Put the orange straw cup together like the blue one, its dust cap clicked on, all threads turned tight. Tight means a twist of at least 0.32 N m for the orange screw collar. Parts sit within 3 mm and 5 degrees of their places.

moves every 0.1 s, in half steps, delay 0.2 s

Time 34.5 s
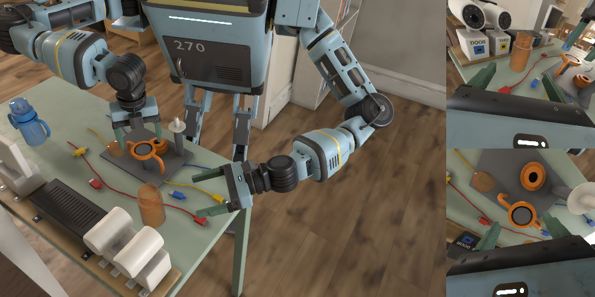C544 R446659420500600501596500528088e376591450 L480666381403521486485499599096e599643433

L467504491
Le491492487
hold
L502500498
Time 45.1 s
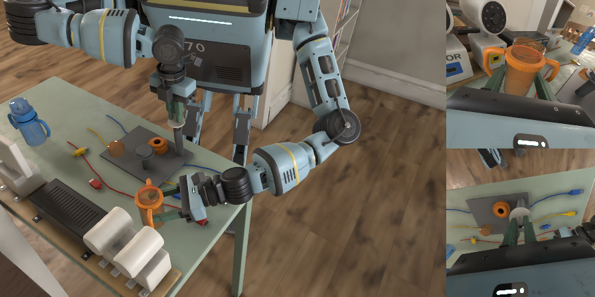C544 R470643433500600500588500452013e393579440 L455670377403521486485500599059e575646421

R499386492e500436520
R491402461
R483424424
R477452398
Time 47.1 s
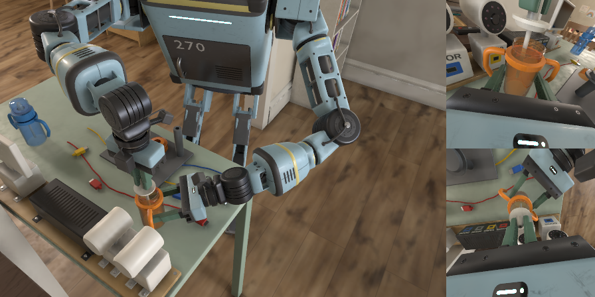C544 R457647374500600500588500452013e407589433 L455670377403521486485500599059e575646421

hold
R502502502
R504506504
R503508506
R503508506
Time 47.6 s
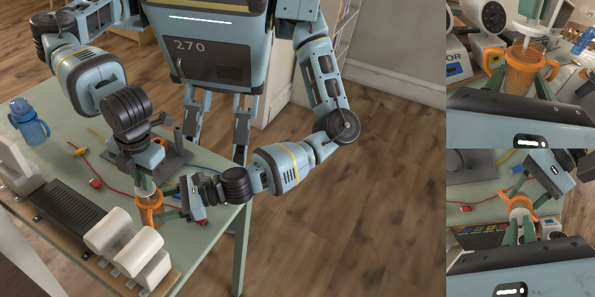C544 R458648375500600500588500452013e407589433 L455670377403521486485500599059e575646422

R503508506
R502510504
R500510502
R500510500
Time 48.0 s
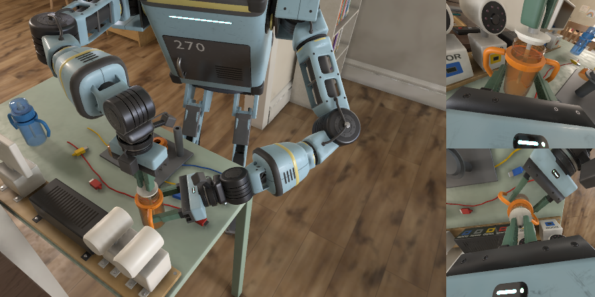C544 R458650376500600500588500452013e407590433 L455670377403521486485500599059e575646421

R500512500498500500500
R500510500
R500506500
hold
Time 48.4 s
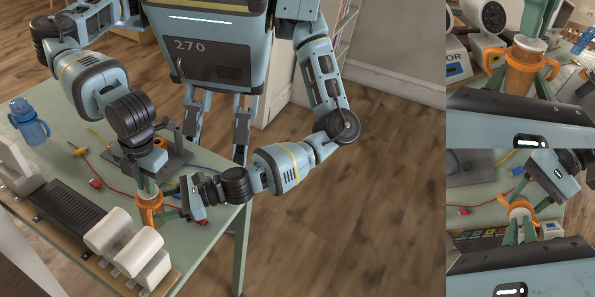C544 R458652376500600500588500452013e406591433 L455670377403521486485500599059e575646422

hold
R500502500500500500515
hold
hold
hold
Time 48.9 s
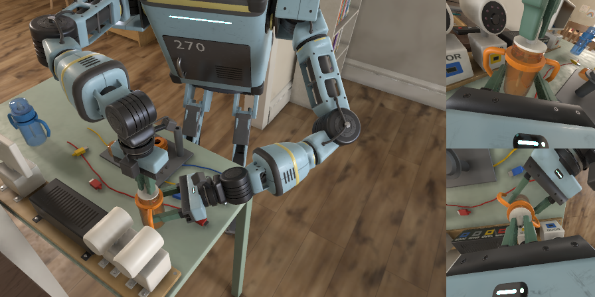C544 R458652376500600500588500452028e406591433 L455670377403521486485500599059e575646421

R500492500
R500468500
R499442506500498500506e496462504
R497426536500492500500
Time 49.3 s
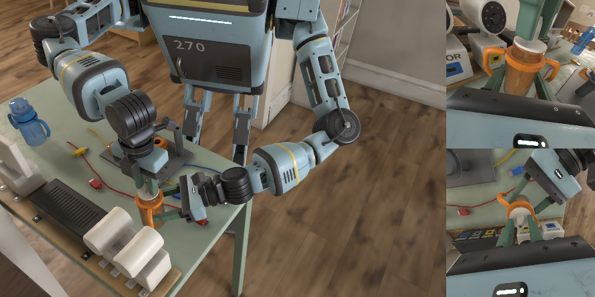C544 R458650376500600500588500452028e406590434 L455670377403521486486500599059e575646421

R494426572500484500509
R491448602500474500500
R489476620502464500510
R491500628502458500500
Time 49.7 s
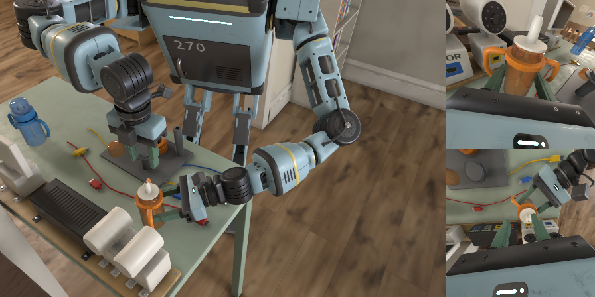C544 R457635390500600499593500463043e396581438 L455670377403521486485500599059e575646421

R491516628502452500510e438502537
R491534624502450500500e449512532
R491552618502450500509e457522526
R491574606504452500500
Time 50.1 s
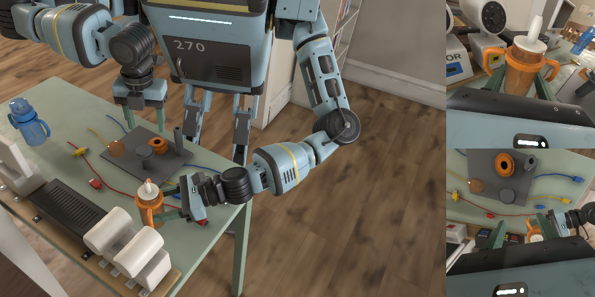C544 R455638417500600499600500497063e382581446 L455670377403521486485500599059e575646421

R492590592504456500507
R496602568502462500500
R498602544500472500500
R500584524500484500500e502544498
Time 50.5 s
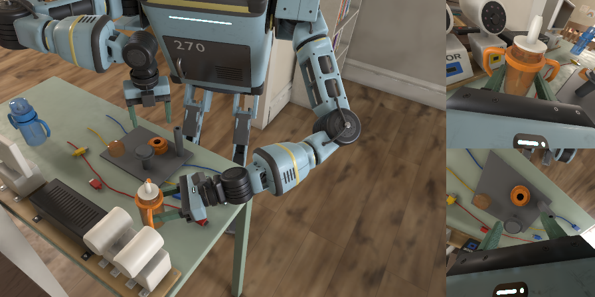C544 R453657437500600500596501530079e377592449 L455670377403521486485500599059e575646421

R499560510
R500530502
hold
hold
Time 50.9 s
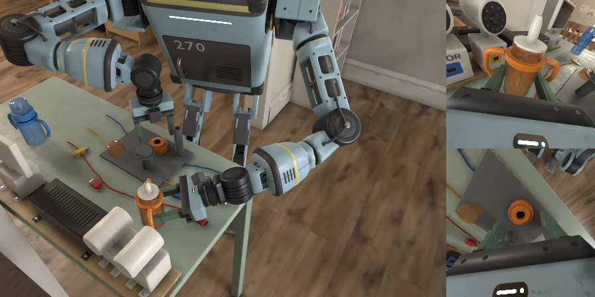C544 R453670440499600500593501536079e377598449 L455670377403521486485500599059e575646421

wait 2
R500526498500500500496
R498548498500500500495
R498544500
R500528500500500500475
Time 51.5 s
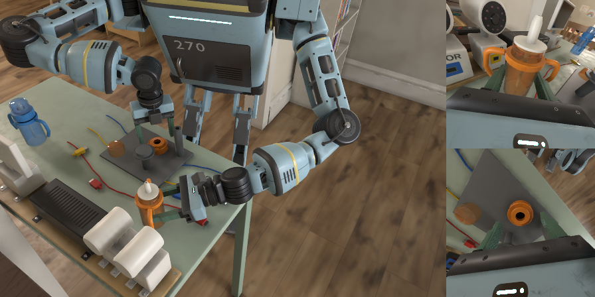C544 R453674440500600500593501536074e378602449 L455670377403521486485500599059e575646421

R500514500
R500504500
hold
R500500500
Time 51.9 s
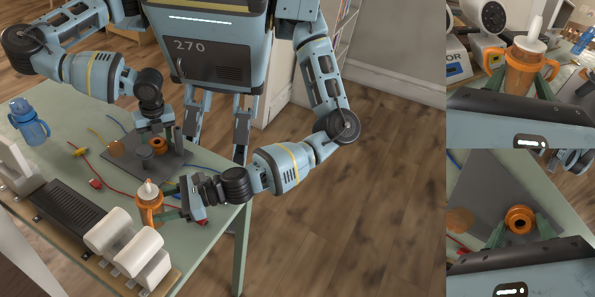C544 R453679440499600500593501536059e378605449 L455670377403521486485500599059e575646421

R500484500
R500462498
R501432492
R501408484
R503396466500502500500e500432498
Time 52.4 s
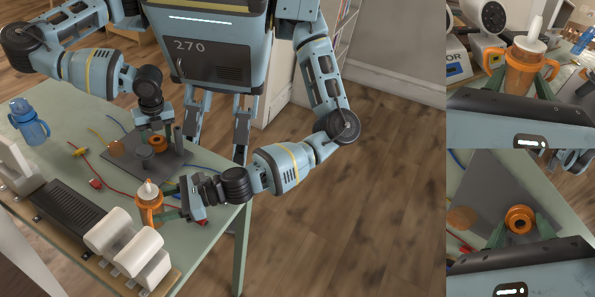C544 R453675439500600500593501536059e378602449 L455670377403521486485500599059e575646421

R505394446500504500500e510430495
R507400424502504500500
R508414410502504500500
R509430398500504500500
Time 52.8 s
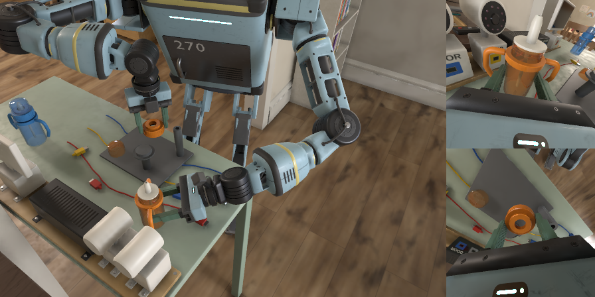C544 R453651430500600500594501535059e379586448 L455670377403521486485500599059e575646421

R510444388498504500500
R509460380498504500500
R509476376500504500500e561494465
R509498376500504500500e572502462
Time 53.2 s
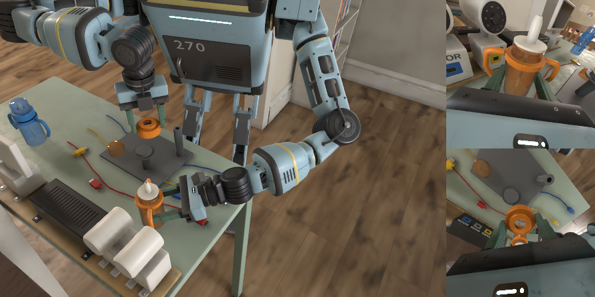C544 R456636407500600500595500532059e389581442 L455670377403521486485500599059e575646421

R511516380498504502500e577510465
R509534402
R504548430498502500500
R502554458498502500500
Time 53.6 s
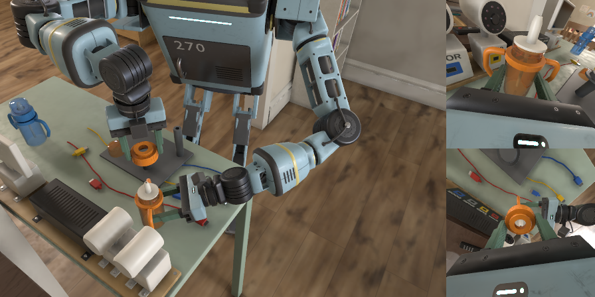C544 R458635384500600501596499529059e401582436 L455670377403521486485500599059e575646421

R500546480
R501528494
hold
hold
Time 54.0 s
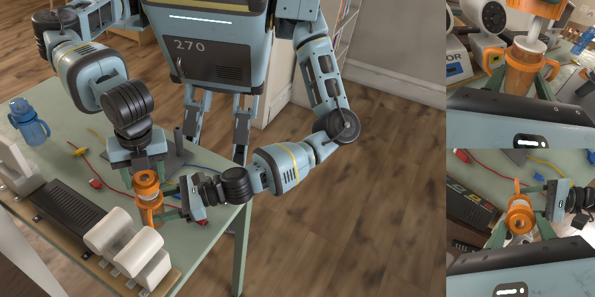C544 R459646373500600501596500528059e409589433 L455670377403521486485500599059e575646422

hold
hold
R500504502
R499506506
R497508508502500500500
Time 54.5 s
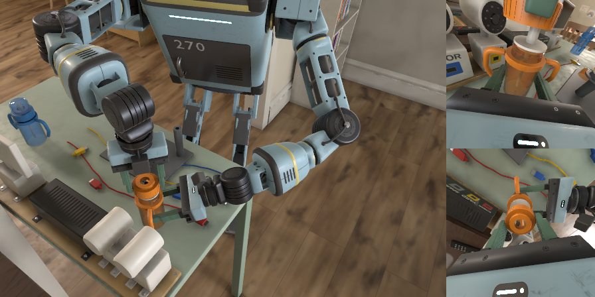C544 R459646373500600500596500528059e409589433 L455670377403521486485500599059e575646422

R497508508
R499508508502500502500
R501508506504500502500
R502510502508500503500
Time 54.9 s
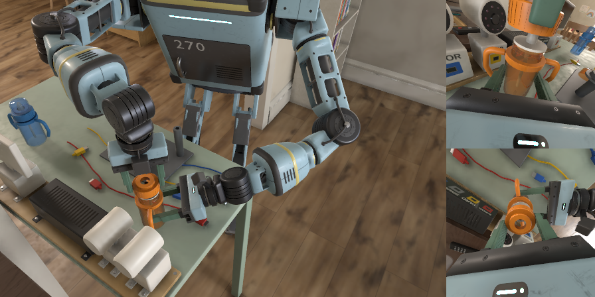C544 R458648375500600501596500528059e408590433 L455670377403521486485500599059e575646422

R500510500510500503500
R500510498510500503500
R500510500510500503500
R500510500
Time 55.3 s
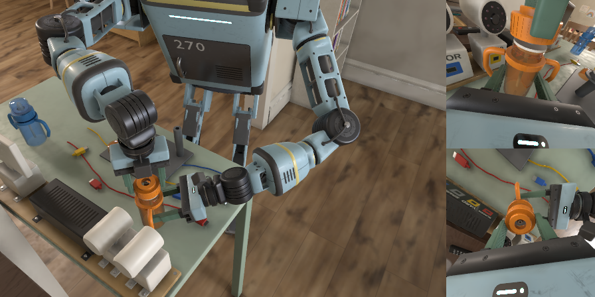C544 R459650375498600507596500528059e412591432 L455670377403521486485500599059e575646422

R500510502
R498506504
R497504506496500500500
R498508504492500497500
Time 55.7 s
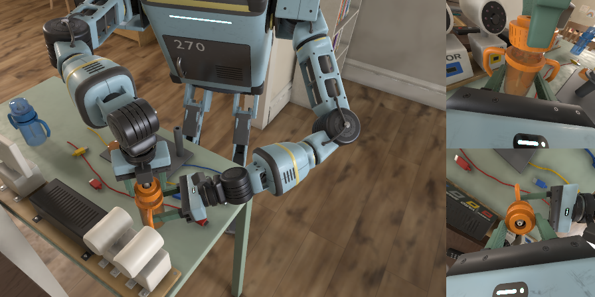C544 R459652376497599510596500528059e413592432 L455670377403521486485500599059e575646422

R500510502488500495500
R500512502488500497500
R500516500492500497500
R500518500
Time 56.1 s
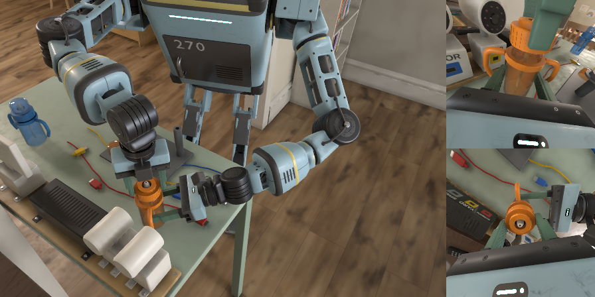C544 R459652376499600502596501528059e408592433 L455670377403521486486500599059e575646422

R500500498500500500500
R500500500
R500502500500500498500
hold
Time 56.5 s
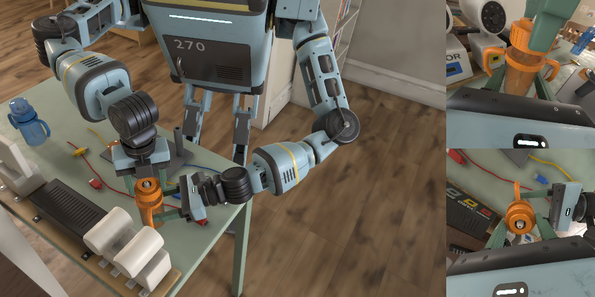C544 R459652376498600499596502528059e407591433 L455670377403521486485500599059e575646422

hold
R500498500
hold
R500502502502508498500
R500506502502522498500
